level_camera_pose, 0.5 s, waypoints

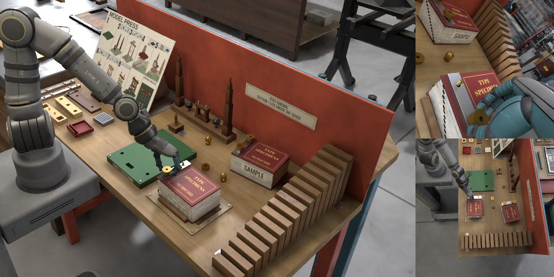R -94 782 894, 0 100 0, 94 0 -35, 21, tips 13 22 104, 18 55 105, 4 56 104. Base. Camera 1765, 2 60 80, 100 -3 0
R476696473500600500594500465021t500500500i500500500m500500500 B500500500

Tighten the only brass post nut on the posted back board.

R477695473500600500534500406005t502513497i499493498m500498500
